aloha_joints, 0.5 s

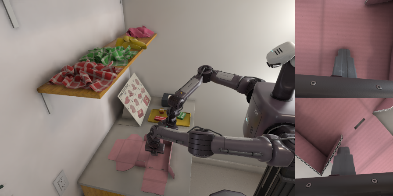R joints 95 30 -113 89 -60 -1 99, 552 -120 46, 17 10 -98, 76 -64 7, 0. L joints 93 7 -126 59 -40 29 64, 601 -3 17, 1 -35 -94, -100 1 -2, 0. Torso joints 755. Base. Camera 433 752 911, 22 -82 -53, -97 -23 -5
[1.624, 0.123, -2.203, 1.034, -0.690, 0.515, 1.124, 0.00, 1.662, 0.532, -1.973, 1.553, -1.040, -0.012, 1.722, 0.00, 0.755, 0.000, 0.000, 0.000]

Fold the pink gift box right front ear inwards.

[1.601, 0.111, -2.213, 1.015, -0.686, 0.518, 1.121, 0.00, 1.640, 0.453, -1.927, 1.599, -1.078, -0.065, 1.840, 0.00, 0.754, 0.000, 0.000, 0.000]
